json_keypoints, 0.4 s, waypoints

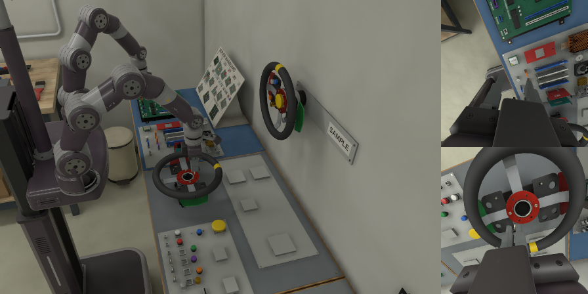R 465 -123 1023, 0 0 -100, 11 99 0, 7. L 334 393 1062, 1 0 -100, 87 -50 1, 46. Base. Camera 247 -1178 1951, 23 76 -61, 96 -28 2
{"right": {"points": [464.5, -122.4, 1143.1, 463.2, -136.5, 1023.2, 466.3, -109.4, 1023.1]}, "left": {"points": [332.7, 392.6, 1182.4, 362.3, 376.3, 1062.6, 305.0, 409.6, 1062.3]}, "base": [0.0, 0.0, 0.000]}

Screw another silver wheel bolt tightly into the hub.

{"right": {"points": [471.2, -111.2, 1115.4, 471.4, -120.8, 995.4, 473.0, -100.9, 995.5]}, "left": {"points": [332.6, 392.3, 1182.6, 362.2, 376.1, 1062.7, 304.9, 409.3, 1062.4]}, "base": [0.2, -0.2, 0.000]}
